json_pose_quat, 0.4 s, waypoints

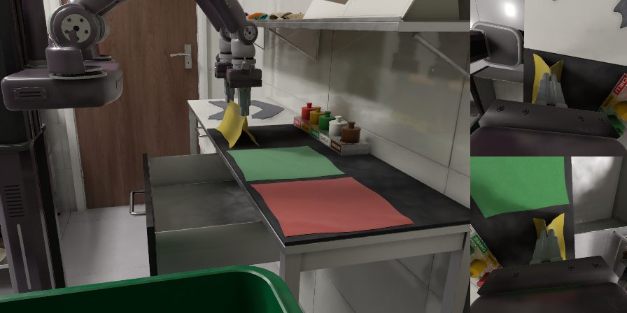R 499 -81 960, 2 0 -100, -100 0 -2, 3. L 500 134 959, -1 0 -100, 100 -1 -1, 3. Base. Camera 209 -1242 1208, 21 93 -31, 98 -22 0
{"right": {"position": [0.499, -0.081, 0.960], "rotation": [0.005, -0.707, 0.707, -0.006], "gripper": 0.003}, "left": {"position": [0.500, 0.134, 0.959], "rotation": [0.001, -0.710, -0.705, 0.003], "gripper": 0.003}, "base": [0.000, 0.000, 0.000]}

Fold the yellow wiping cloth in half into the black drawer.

{"right": {"position": [0.475, -0.081, 0.983], "rotation": [0.003, -0.707, 0.707, -0.006], "gripper": 0.000}, "left": {"position": [0.477, 0.134, 0.984], "rotation": [0.003, -0.710, -0.705, 0.004], "gripper": 0.001}}
